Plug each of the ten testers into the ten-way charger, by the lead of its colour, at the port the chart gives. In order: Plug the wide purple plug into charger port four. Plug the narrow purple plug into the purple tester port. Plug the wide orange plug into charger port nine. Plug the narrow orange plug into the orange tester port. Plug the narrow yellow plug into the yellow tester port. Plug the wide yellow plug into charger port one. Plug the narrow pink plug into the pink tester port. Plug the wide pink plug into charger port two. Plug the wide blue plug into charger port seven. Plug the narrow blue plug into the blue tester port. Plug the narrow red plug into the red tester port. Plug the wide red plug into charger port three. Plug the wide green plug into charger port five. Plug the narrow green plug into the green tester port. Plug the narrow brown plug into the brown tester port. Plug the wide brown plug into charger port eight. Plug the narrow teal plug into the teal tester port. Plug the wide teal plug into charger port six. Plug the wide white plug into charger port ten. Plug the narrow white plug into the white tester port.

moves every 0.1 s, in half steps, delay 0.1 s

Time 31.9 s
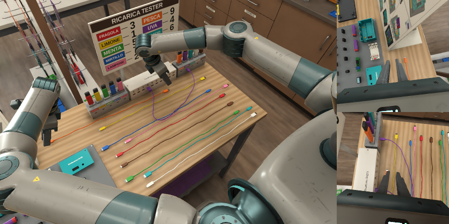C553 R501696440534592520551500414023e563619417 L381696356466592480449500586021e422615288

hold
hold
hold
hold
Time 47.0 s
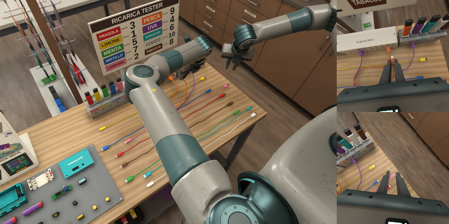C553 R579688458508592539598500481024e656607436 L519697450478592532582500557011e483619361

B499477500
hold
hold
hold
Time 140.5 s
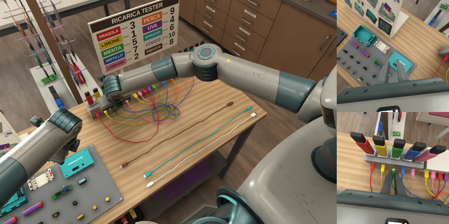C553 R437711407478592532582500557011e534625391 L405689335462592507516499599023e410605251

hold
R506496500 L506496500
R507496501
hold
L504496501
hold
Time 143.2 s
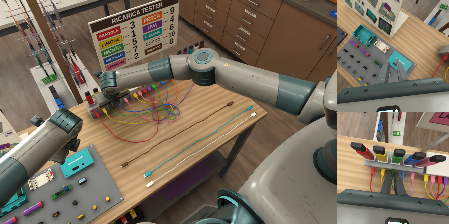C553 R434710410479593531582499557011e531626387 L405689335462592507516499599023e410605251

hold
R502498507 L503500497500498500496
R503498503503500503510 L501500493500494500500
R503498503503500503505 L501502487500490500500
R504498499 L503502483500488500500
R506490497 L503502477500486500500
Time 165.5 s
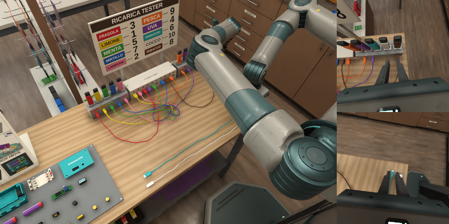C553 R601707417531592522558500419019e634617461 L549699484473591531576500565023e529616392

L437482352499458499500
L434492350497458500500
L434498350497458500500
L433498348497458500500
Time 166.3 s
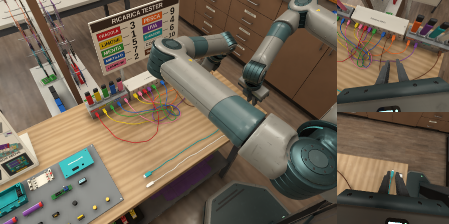C553 R601707417531592522558500419019e634617461 L530696440463591517541500591023e499607373

L436500348499458499500
L436500348497458500500
L436500348497458500500e434496410
Re497494500 L436500348497458500500e435496406
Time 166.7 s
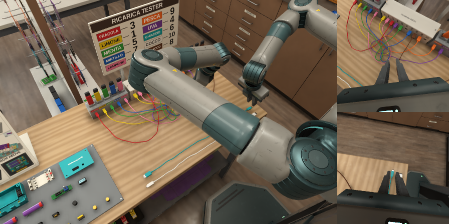C553 R601707417531592522558500419019e634617461 L519696418461592509520499598023e487606360

L436498348497456500500e436496399
L436498348499456499500e438500389
L436500348497456500500
L437500349497458500500
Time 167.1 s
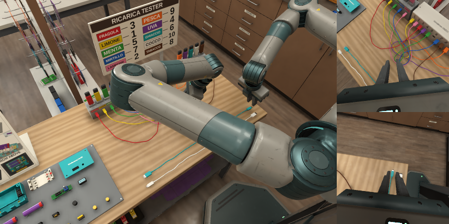C553 R601707417531592522558500419019e634617461 L509696395461592500498499600023e477605345

L439498351497458500500
L439498351499458499500
L442498351499458499500e463504360
L442498351500458500500
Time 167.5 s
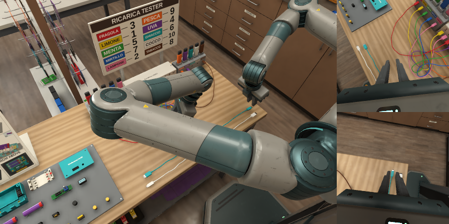C553 R601707417531592522558500419019e634617461 L499696372462592491476500597023e468606325

L442500351499458501500
L442506354499460501500
L444522359497462500500
L449542372499468501500
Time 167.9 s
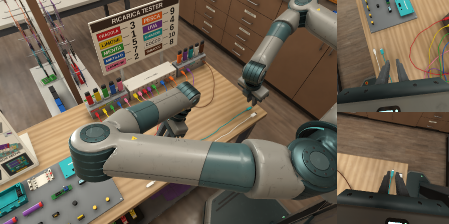C553 R601707417531592522558500419019e634617461 L489696350465592483455500589023e464607301

L462554396499476501500
L472556425499484501500e505524432
L485542455
L493522479500496500500
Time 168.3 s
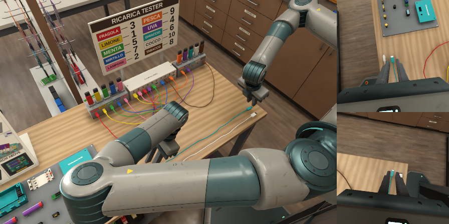C553 R601707417531592522558500419019e634617461 L483704334468592478444500583023e464612281

L500508492
hold
hold
hold
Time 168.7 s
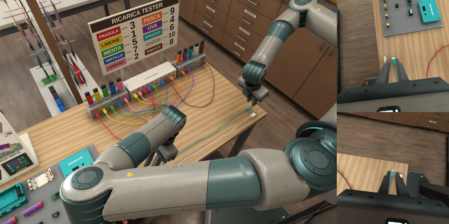C553 R601707417531592522558500419019e634617461 L482706332468592478443500582023e464613279

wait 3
R506500500 L504498501
L506498503
R507500501
L506498503
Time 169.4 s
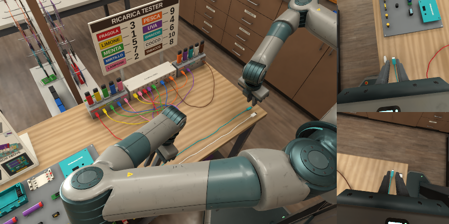C553 R601707417531592522558500419019e634617461 L482707332468592478443500582023e464613279

hold
R503498500
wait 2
R501526501500506500500 L500526500
R501552501500510500500 L497552500
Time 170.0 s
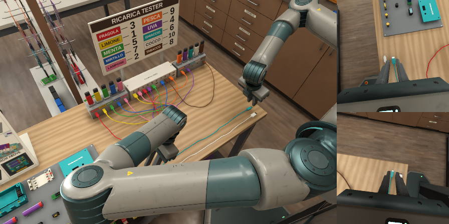C553 R602707417531592522558500419019e634617461 L482707333468592478443500582023e464613280

R501572501501512499500 L497572500
R501570501 L497572500
R501552499 L500554500
R501532499 L501532499501500501500
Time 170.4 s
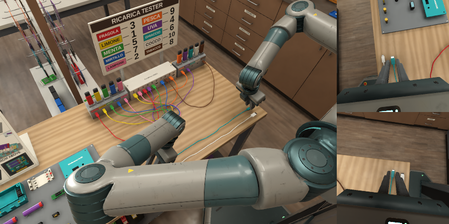C553 R601716418533592521554500416019e634623461 L482716333468592477443501582023e464617282

R503516497
hold
L503500500
R503502500499500501481 L503500500500500500477
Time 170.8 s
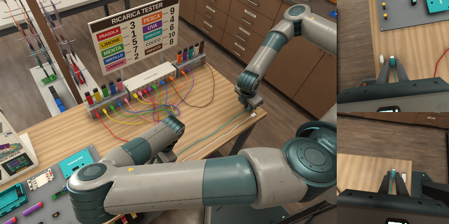C553 R601720418533592521554500416019e633626460 L481720333468592478443500582023e464619283

hold
hold
hold
hold
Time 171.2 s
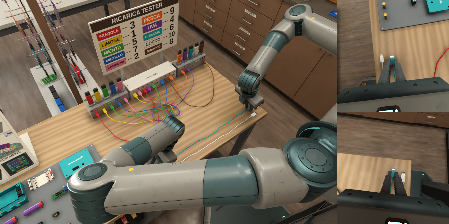C553 R601720417533592521554500416011e634626460 L482720333468592478443500582015e464619283

hold
R494480500501498501500 L507478507500502500500
R487458499501494501500 L511456514500506500500e497476509
R480432506501482501500 L513424527500518500500
R476416513500470500500 L512400539500530500500
R473406524501460499500 L511386549500540500500
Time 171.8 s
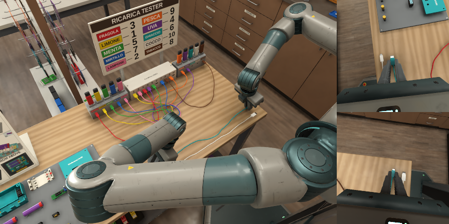C553 R599715418532592522556500417011e633623460 L482715335467592479446500584015e464617284

R472402531501454499500 L508382558499546501500
R468402536501450499500e500412500 L508394569499550501500
R465408539500450500500e508414500 L508410583499550501500
R458424546500450500500 L513438602499550501500
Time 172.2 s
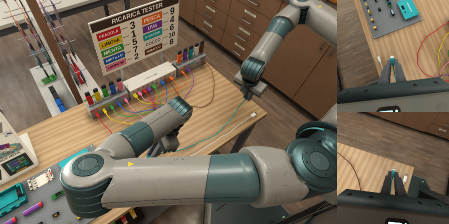C553 R595701422526592529573501432011e632611461 L483698343463592487466500594015e464609285

R450444552500450500500 L516464619500552500500e501468588
R439466563500448500500 L519484633500552500500
R430482572501448499500 L520496640501552501500
R427496577500448500500 L520500643501552501500
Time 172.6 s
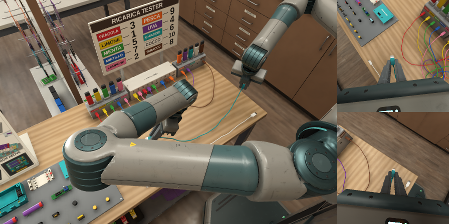C553 R587691429518592535589500454011e634601461 L485691360461592496493501600015e464603297

R425500580501450501500 L522502641503552500500
R423502579501448501500 L523502643501552499500e517492595
R423502579501448501500 L523502643501552499500e520494592
R423502579501448501500 L523502643501552501500e522494592
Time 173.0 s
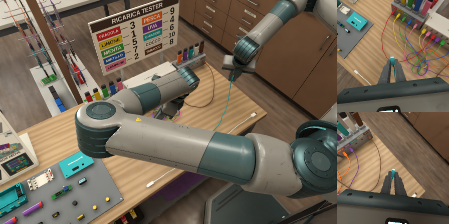C553 R575691442509592538598499480011e636600461 L488691382462592507520501598015e465602313

R422502580501448501500 L523502643501552501500e524498587
R420504579501448501500 L523502643503552500500e527500585
R422506577501448501500 L523504643503552500500
R423514576501448501500 L519512641503552500500
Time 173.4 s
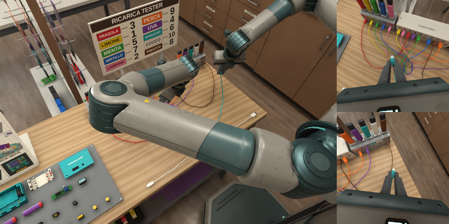C553 R563692454498592539600499507011e637600461 L491692404465592517546501589015e469601327

R425526577500448503500 L515526640503550500500
R426550576500450503500 L506550631503548500500
R430572574500450503500 L496572622501544501500
R436586566501454501500 L489584603501538501500
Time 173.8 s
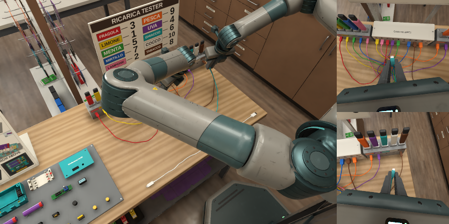C553 R551695466488592536594499534011e637603462 L494696426471592526568501573015e474603339

R444584557501460501500 L483584586501530501500
R457564544501470501500 L482564564503520500500
R469540534e484532493 L484540545503512500500
R483520520e489518494 L488518527
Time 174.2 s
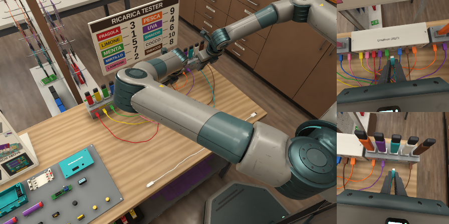C553 R542708476480592533584499554011e634612461 L492708441476592530580501560015e478612348

Re490510496
Le506498508
R500500500
hold
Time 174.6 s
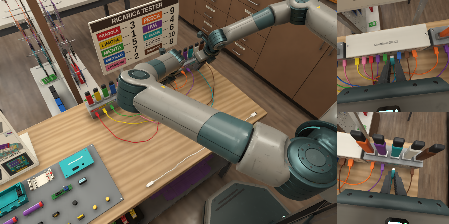C553 R540711479478592532582500557011e633614461 L490711444477592532582500558015e479614349

hold
R501498499
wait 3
L500498497
L500498494
hold
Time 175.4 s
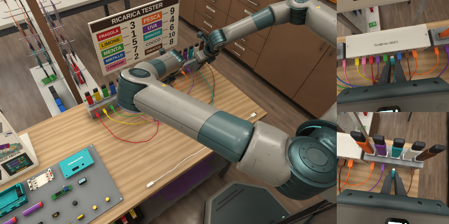C553 R539711479478592532582500557011e632614461 L490711444477592532581500558015e479613350

R500496497
L501498499
hold
hold
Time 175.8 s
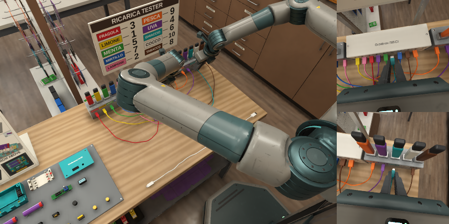C553 R539711479478592532582500557011e632613461 L490711444477592532581500558015e479613349

hold
R500498500 L504498501
R499500501 L504500504
R496500501 L503500508
R494500503 L497498511
R493500507 L493498516
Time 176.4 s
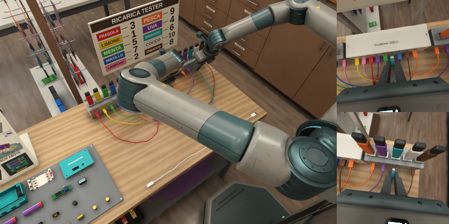C553 R539711479478592532582500557011e632614460 L490711444477592532581500558015e479613350

R492500511 L489498517
R490500516 L488500519
R490498516 L489500517
R487496516 L489498517
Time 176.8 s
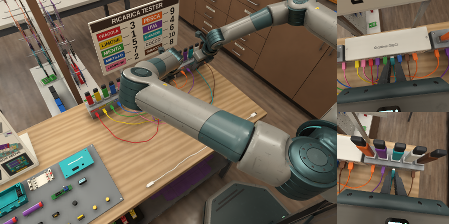C553 R537711481478592532582500557011e631614460 L489711447477592532581500558015e480614351

R488496519 L486498520
R488496519
hold
hold
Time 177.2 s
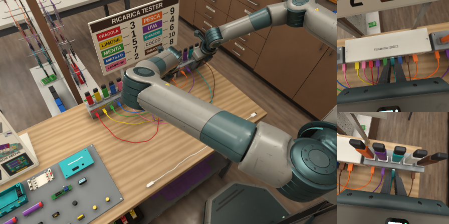C553 R537711482479593531582500557011e629615459 L488711448478592531581500558015e481614353

hold
R497496506 L496500507
R499496504503498503510 L499500501504500501510
R500496503503498503505
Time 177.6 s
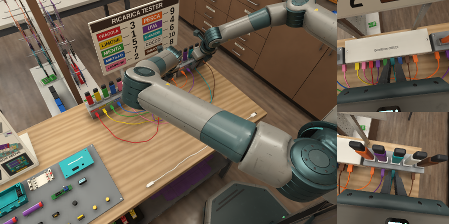C553 R536711482479593531582500557011e629615459 L488711448478593531582501558016e481614353

L499500501
R504500496501500501500
R503498497
L497498503501502501494
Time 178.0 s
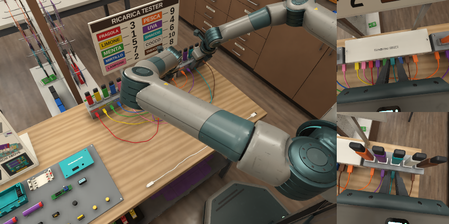C553 R536711483478592532582500557016e629615460 L488711448477592531581500558022e481614352

hold
hold
hold
R503490497 L503490497
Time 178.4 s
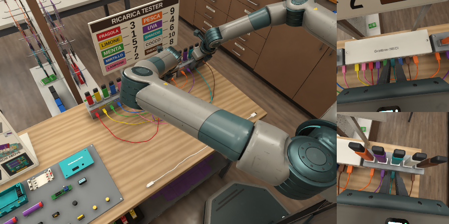C553 R536711483478592532582500557016e630615460 L487711449477592532582500558016e481614352

R504480496 L504482496
R510462490500504500500 L507460487500496500500
R518444481500508500507 L508442474500492500503
R531432466500522500500 L508426446500478500500
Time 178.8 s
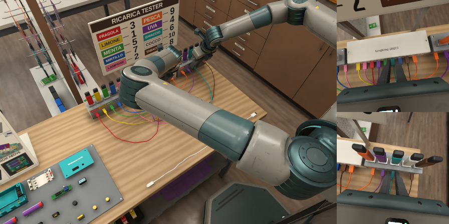C553 R536708482478592532582500557016e630613460 L488708448477592532581500558016e480613351

R546430450500534500500 L507426415500466500500
R560442436500544500500 L503440388500456500500
R568458427500548500500 L500460371500452500500
R575476423500550500500 L495478361500450500500
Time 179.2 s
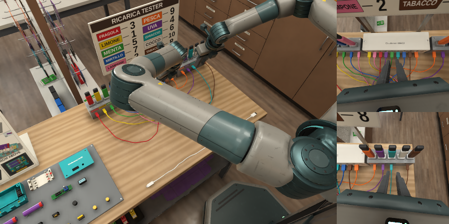C553 R543698475483592536591500542023e633606461 L489698436472592528570500571019e477606345

R580488418500550500500 L494492354497448500500
R581496417500552500500 L492496350497448500500e474490432
R582498415499552499500e494496497 L494498349497448500500
R584498414499552499500e494494497 L494500349500448500500
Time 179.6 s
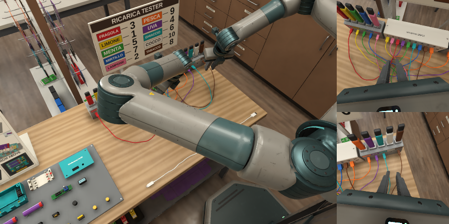C553 R554696463493592539599501517023e635603461 L487696414466592520549500587019e471604333

R585498413499552499500 L494500349500448500500
R585500413499552499500 L494500349499448499500
R584500411499552499500 L495500350497448500500
R582500413499552499500 L497500349497446500500
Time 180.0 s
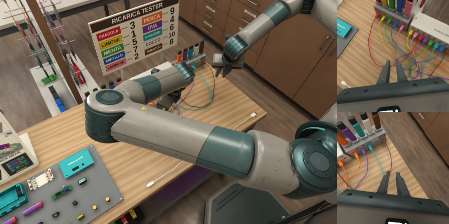C553 R567696450504592539599501489023e634602461 L486696391462592510524499597019e467603321

R584502411499552499500 L498500350497446500500
R584502411500552500500 L498500350497448500500
R584500411500550500500 L498498350499448499500e492512405
R584500411500550500500 L498498350499448499500e494506400
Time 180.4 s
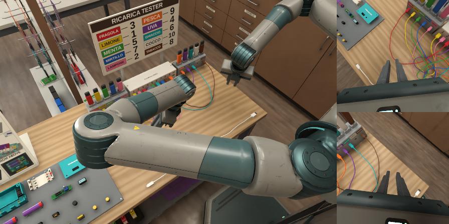C553 R579696436514592536593501463023e633604460 L485696369461592499496499600019e464605307

R584500411499550499500 L498498350500448500500
R584502411499552499500e489520497 L499502349499448501500
R584508411499552499500e489524497 L500508352499448501500
R581526414499550499500 L500524357497452500500
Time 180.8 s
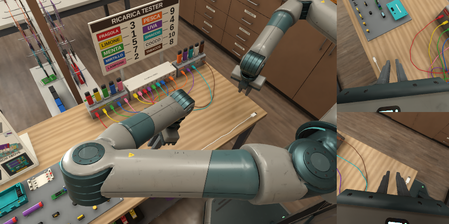C553 R591696422523592531580501439023e631607460 L484696346463592489469499595019e463607289

R577546418499548499500 L501544370499456499500
R564558431499540499500 L501554395499466499500
R547556448500530500500 L503556425499476501500
R531540468500518500500 L504540456499486501500
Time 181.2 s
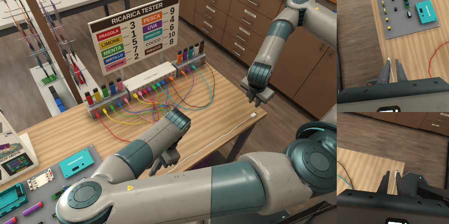C553 R602703410530592525563501422023e629614459 L483703326467592481449500586019e465611272

hold
R510510493
hold
hold
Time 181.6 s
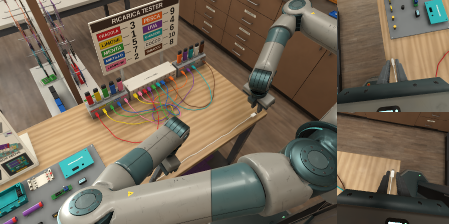C553 R604707407531592523558501419023e628620459 L483707323467592479445500584019e466614269

hold
hold
L501498499
hold
R503500503
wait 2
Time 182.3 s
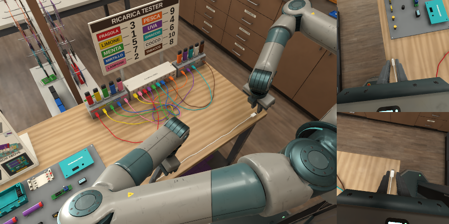C553 R605707407531592523558501419023e628620459 L483707322467592479445500584019e466614268

hold
hold
R501526499 L504526499500496500500
R501550499 L504552499500492500500
R501570499499500499500 L504570499500490500500
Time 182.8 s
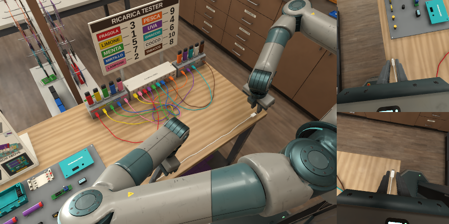C553 R605709407531592523558501418023e629620459 L483708322467592478444500583019e466614268

R500568500 L504570501
R500552500 L504552501
R501532499 L504532499e500522508
Le501516499
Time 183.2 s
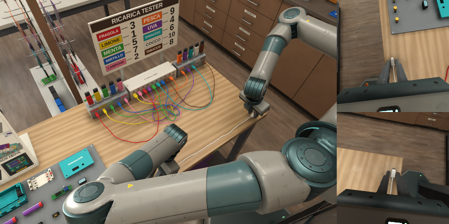C553 R604719408532592522558499418023e628628458 L483719322468592477441500581019e465619273

hold
hold
R503502500499500501477 L503500500500500500481
hold
